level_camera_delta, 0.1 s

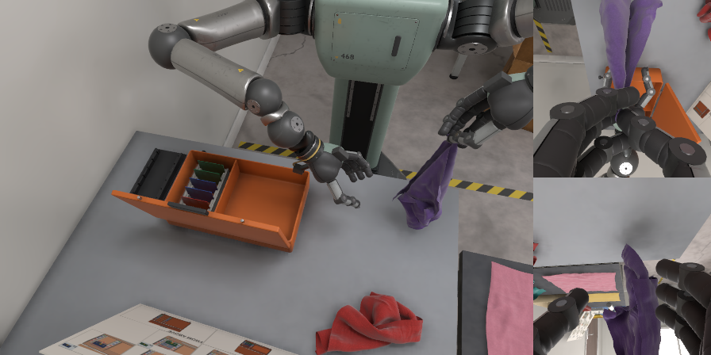R 147 733 449, 67 71 -20, 28 1 96, 59, tips 0 -39 145, 23 38 147, 0 38 147, -23 38 147. L 294 525 424, -47 87 14, -31 -1 -95, 0, tips 0 4 144, 23 5 144, 0 -10 149, -23 4 144. Base. Camera 896, -7 83 55, 100 9 0

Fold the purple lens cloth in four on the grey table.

R504502501501503498501t500499500 L501499500502498501500t500489494i500500500m500514494r500499500 B500500500
